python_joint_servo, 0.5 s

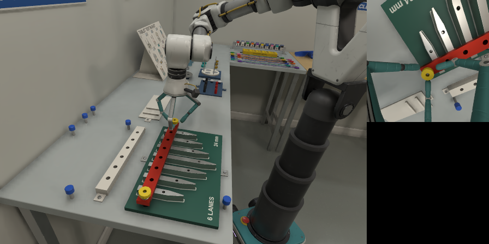R joints 47 58 -76 128 59 -86 66, 416 -221 26, 0 0 -100, 100 4 0, 43, tips 0 -28 167, 24 14 167, -24 14 167. Torso joints 473. Base. Camera 618 404 473, -30 -79 -54, -95 31 7
arm.servo_j([0.828, 1.006, -1.320, 2.227, 1.029, -1.500, 1.154])
arm.gripper.move(0.043)
arm.move_thumb(0.000, -0.028, 0.167)
arm.move_index(0.024, 0.014, 0.167)
arm.move_middle(-0.024, 0.014, 0.167)
torso.move(0.473)
base.move(0.000, 0.000, 0.000)

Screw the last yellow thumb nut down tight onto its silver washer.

arm.servo_j([0.819, 1.005, -1.297, 2.231, 1.035, -1.513, 1.281])
arm.gripper.move(0.040)
arm.move_thumb(0.000, -0.026, 0.167)
arm.move_index(0.022, 0.013, 0.167)
arm.move_middle(-0.022, 0.012, 0.167)
